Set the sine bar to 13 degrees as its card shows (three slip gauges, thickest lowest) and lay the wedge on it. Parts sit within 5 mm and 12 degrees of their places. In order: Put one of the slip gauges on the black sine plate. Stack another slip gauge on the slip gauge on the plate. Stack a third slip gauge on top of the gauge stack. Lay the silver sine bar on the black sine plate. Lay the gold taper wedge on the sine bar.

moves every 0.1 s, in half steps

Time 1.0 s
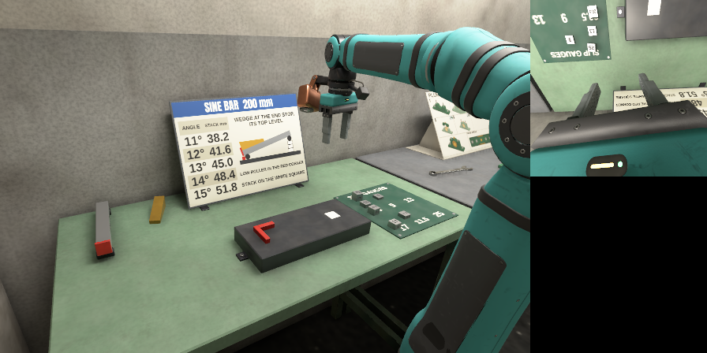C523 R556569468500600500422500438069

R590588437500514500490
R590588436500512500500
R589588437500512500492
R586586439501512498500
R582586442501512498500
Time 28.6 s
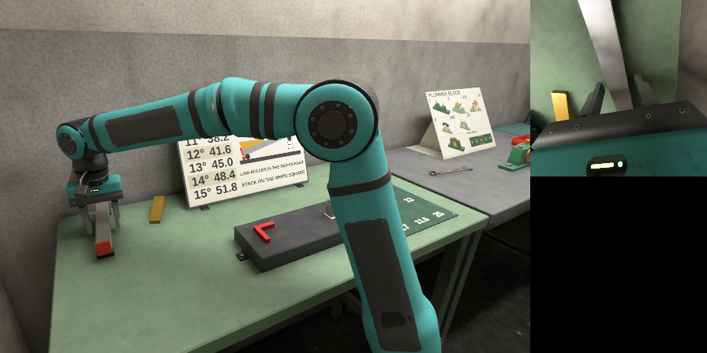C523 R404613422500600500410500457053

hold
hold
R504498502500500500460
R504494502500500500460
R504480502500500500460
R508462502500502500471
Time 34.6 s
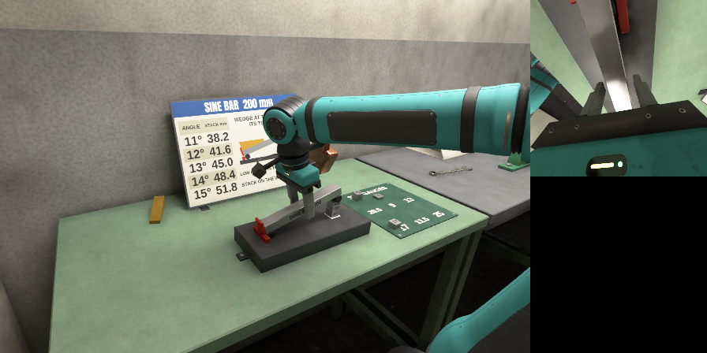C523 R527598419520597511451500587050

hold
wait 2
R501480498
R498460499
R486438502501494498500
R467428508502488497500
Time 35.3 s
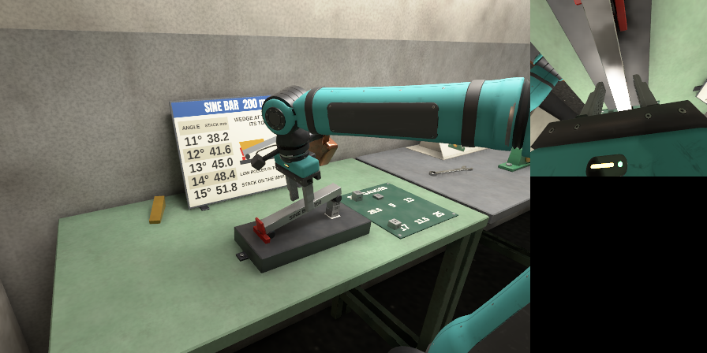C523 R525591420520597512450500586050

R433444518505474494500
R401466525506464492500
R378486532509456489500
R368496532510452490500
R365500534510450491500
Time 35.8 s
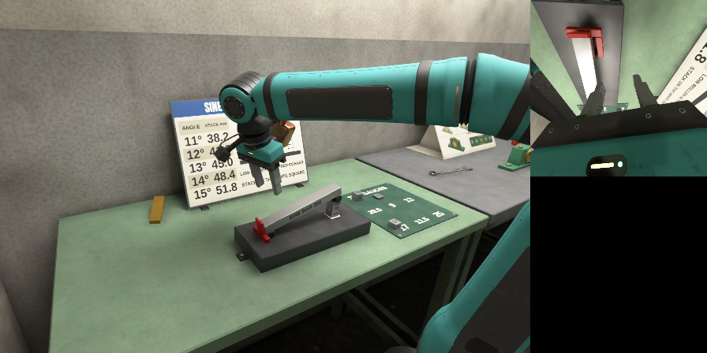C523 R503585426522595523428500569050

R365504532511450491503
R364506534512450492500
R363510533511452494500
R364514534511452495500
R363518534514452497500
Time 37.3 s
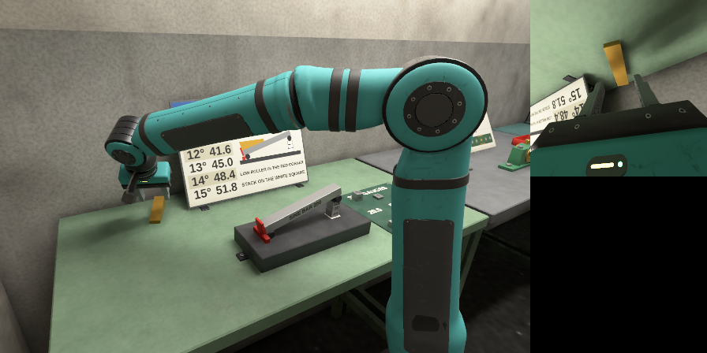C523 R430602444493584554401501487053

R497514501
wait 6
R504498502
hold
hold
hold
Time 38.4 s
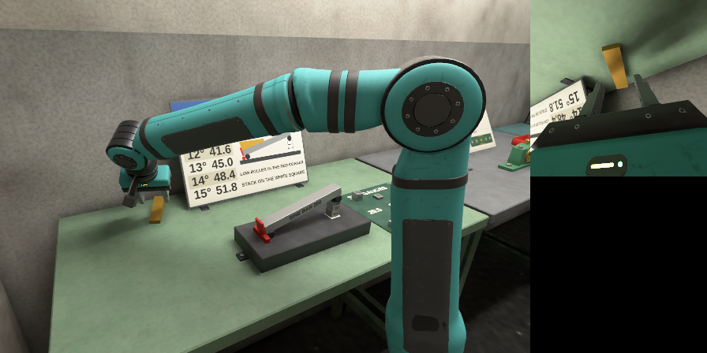C523 R429604444492584554401500486053

R503512510
R500528522500502500500
R498546532
R497552535
R499542530
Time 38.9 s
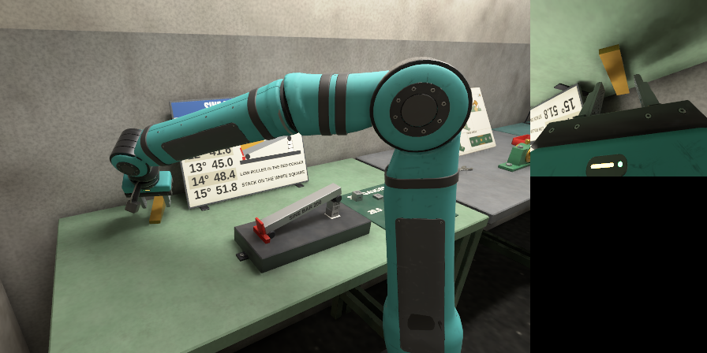C523 R429610448493584554401500487053

R501526520
R503512510
hold
hold
R502498501
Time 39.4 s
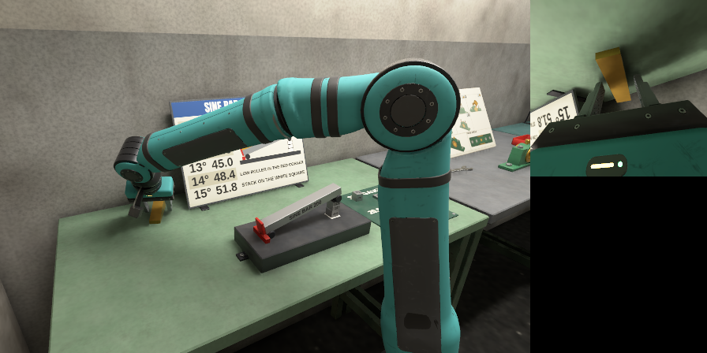C523 R429614451493584554401500487053

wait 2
R502498501500500500460
R502494501500500500460
R504478500500500500460
R508458497500496500469
R530438484498478499500
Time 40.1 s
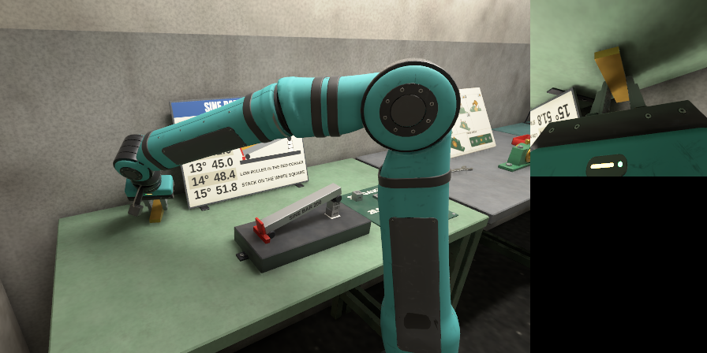C523 R429612451493584554401501487028

R557428471496458500500
R586424457494440499500
R602430447492428498500
R610436442492422497500
R614442439492420497500
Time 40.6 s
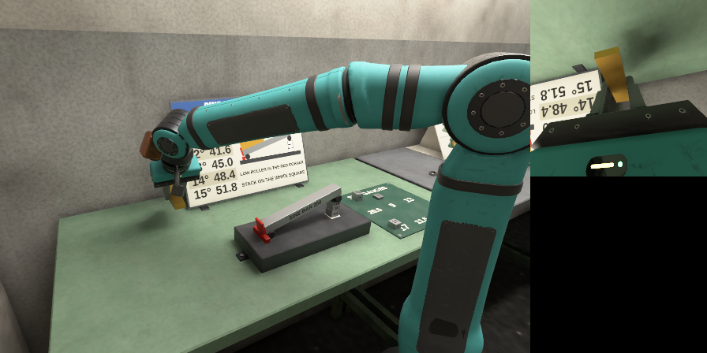C523 R443600444476586545412501453028

R616446440494418494500
R617450438494418492500
R617454438495418492500
R619458438494418492500
R620464437495418491500
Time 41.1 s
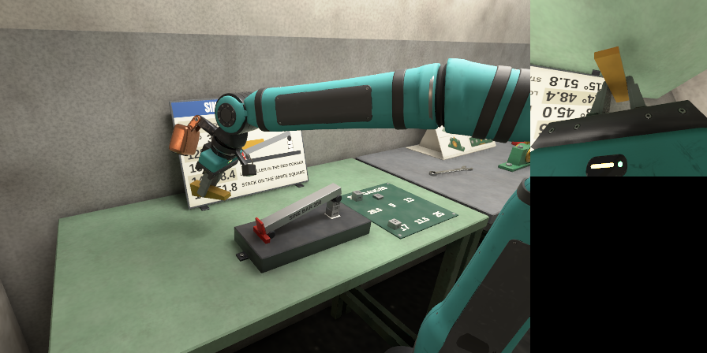C523 R467590431461589522453501412028

R621468437496418491500
R622472436497418490500
R622476438498418490500
R620478442499422490500
R612484444500426490500
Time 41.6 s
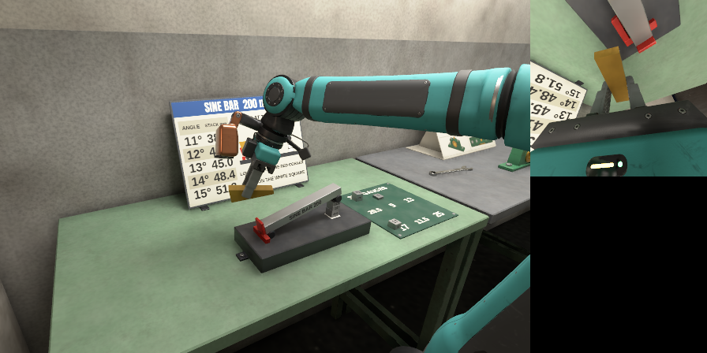C523 R494584417462592494517501401028

R595496453501438492500
R577508463501450494500
R550516478500468496500
R528516487
R511512496500494497500
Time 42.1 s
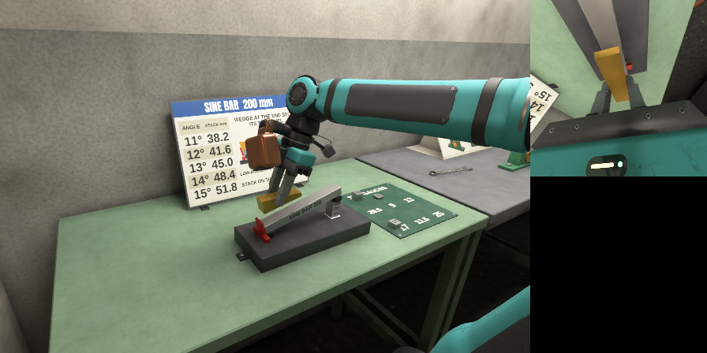C523 R509586410469594484547501412028

R504504498
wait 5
R501496498
hold
hold
R501506498
R501514498
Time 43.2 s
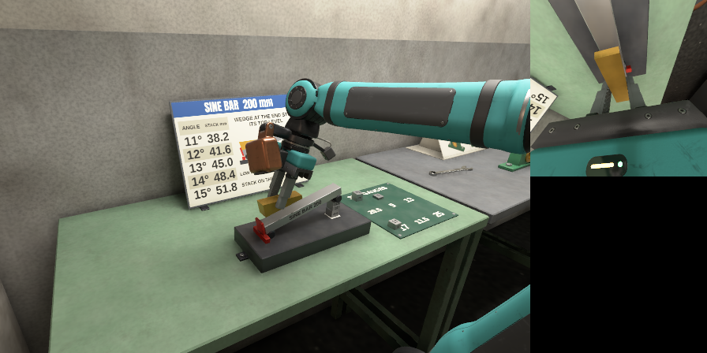C523 R509588410470594483549500413028

R500522497
R500524497
R500520497
R498512499
R498504499
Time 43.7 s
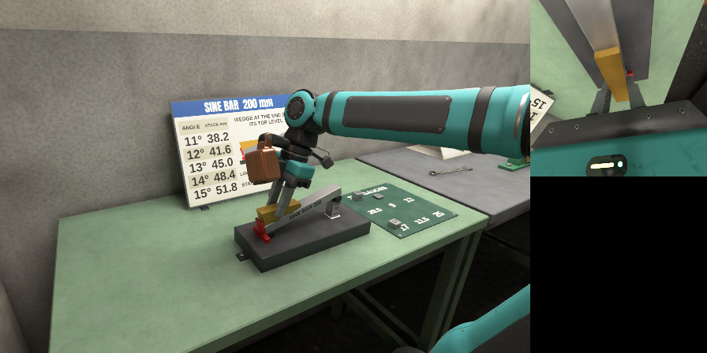C523 R509593409470594483549500413028

hold
hold
R501502498500500500520
R501498498
R506486502
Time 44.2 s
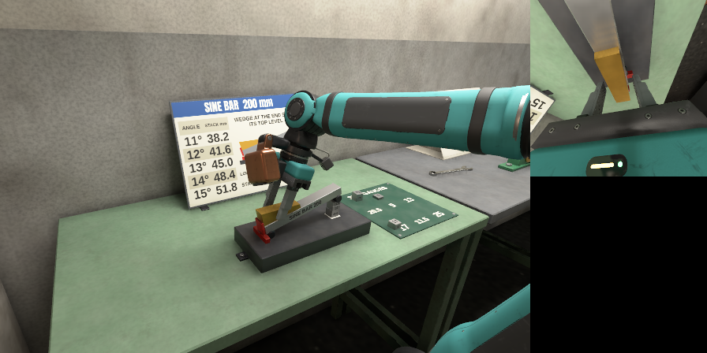C523 R508593409470594483549500413048

R512466504
R517442508
R517422508
R513410505
R509404502
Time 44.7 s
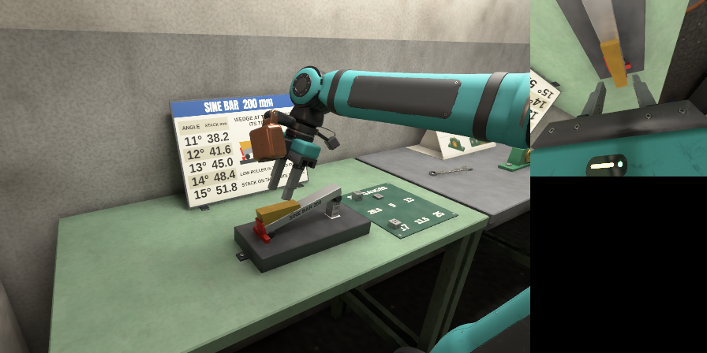C523 R511580411470594483549500413048

R504412501
R503426500
R501448498
R501466498
R501482498
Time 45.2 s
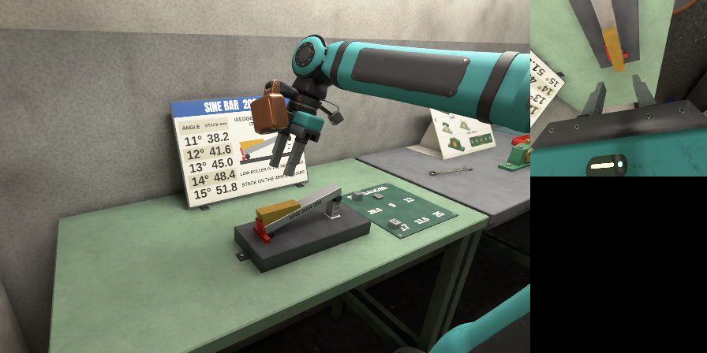C523 R511567411470594483549500413048

hold
hold
hold
hold
hold
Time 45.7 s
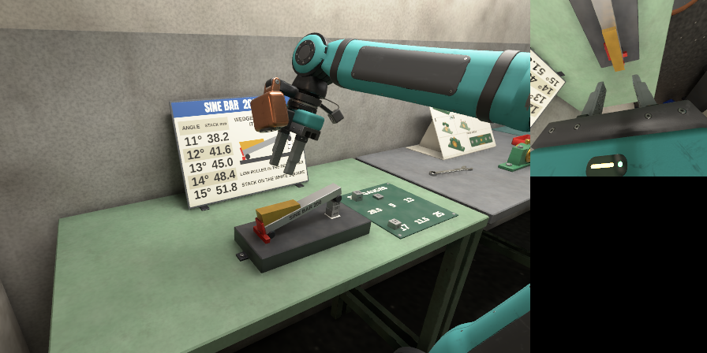C523 R511567411470594483549500413048

hold
hold
hold
hold
hold
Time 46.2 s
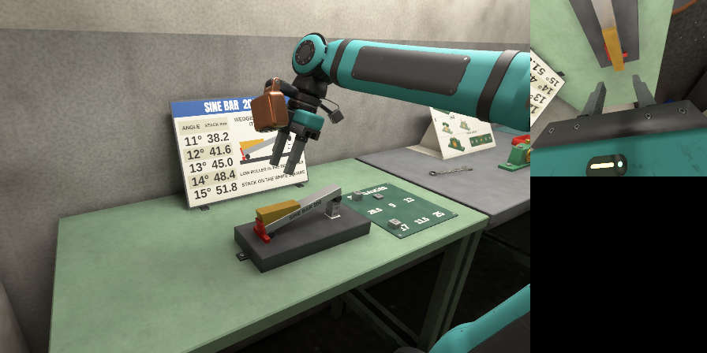C523 R511567411470594483549500413048

done
